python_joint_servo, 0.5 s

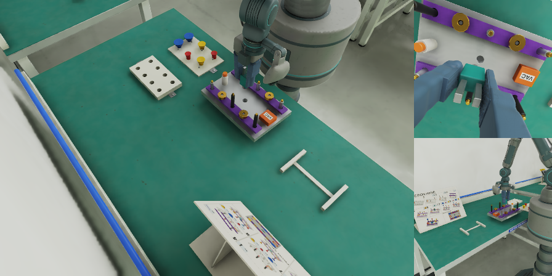R joints -16 25 137 -1 18 14, 383 99 968, 1 0 -100, -5 100 0, 29. Torso joints 281. Base. Camera 872 548 1652, -31 -45 -84, -79 61 -3
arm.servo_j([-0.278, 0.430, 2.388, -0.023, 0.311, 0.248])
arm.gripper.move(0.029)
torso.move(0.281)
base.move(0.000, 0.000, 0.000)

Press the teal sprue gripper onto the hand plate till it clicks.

arm.servo_j([-0.299, 0.455, 2.384, 0.000, 0.294, 0.276])
arm.gripper.move(0.000)
